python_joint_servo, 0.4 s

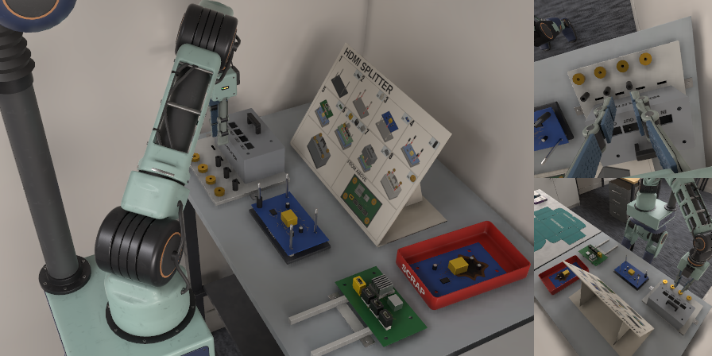R joints -42 50 23 74 -20 60 68, 370 500 972, -1 0 -100, 1 100 0, 27. Torso joints 420. Base. Camera -137 -770 1970, 34 69 -64, 89 -45 0
arm.servo_j([-0.738, 0.880, 0.398, 1.286, -0.345, 1.048, 1.184])
arm.gripper.move(0.027)
torso.move(0.420)
base.move(0.000, 0.000, 0.000)

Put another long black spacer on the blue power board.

arm.servo_j([-0.770, 0.963, 0.374, 1.258, -0.361, 0.980, 1.202])
